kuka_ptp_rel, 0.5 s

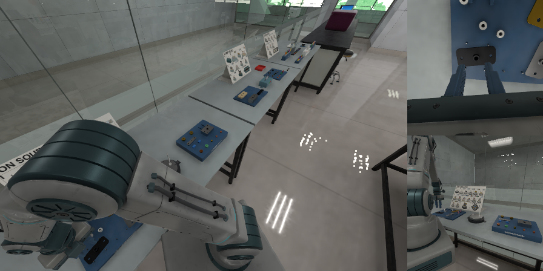R joints -69 31 2 109 -2 40 32, 222 455 76, 0 0 -100, 64 -77 0, 30. Torso joints 534. Base. Camera -1 120 698, 65 -26 -71, -37 -93 0

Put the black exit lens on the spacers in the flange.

PTP_REL {A1 0.06, A2 2.32, A3 -0.11, A4 0.98, A5 -0.26, A6 -3.74, A7 0.06}
GRIP(26.4)
